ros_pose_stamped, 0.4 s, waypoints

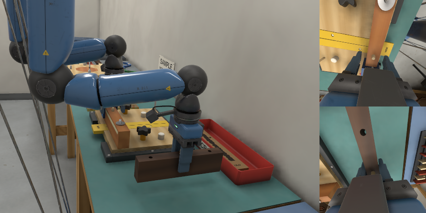R 342 -354 949, 0 0 -100, -22 -98 0, 34. L 318 23 968, 0 0 -100, -98 21 0, 64. Base. Camera -86 -838 1326, 55 77 -33, 83 -55 10
right_pose: {position: {x: 0.3421, y: -0.3538, z: 0.9487}, orientation: {x: 0.994, y: -0.111, z: 0.001, w: 0.000}}
right_gripper: {position: 0.0342}
left_pose: {position: {x: 0.3182, y: 0.0225, z: 0.9683}, orientation: {x: -0.627, y: 0.779, z: -0.001, w: 0.000}}
left_gripper: {position: 0.0643}
base: {forward: 0.0000, left: 0.0000, turn_left: 0.000}

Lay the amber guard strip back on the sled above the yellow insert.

right_pose: {position: {x: 0.3679, y: -0.3011, z: 1.0185}, orientation: {x: 1.000, y: 0.007, z: 0.004, w: 0.000}}
right_gripper: {position: 0.0213}
left_pose: {position: {x: 0.3427, y: 0.0996, z: 1.0079}, orientation: {x: -0.807, y: 0.590, z: 0.001, w: 0.003}}
base: {forward: -0.0002, left: 0.0002, turn_left: 0.000}
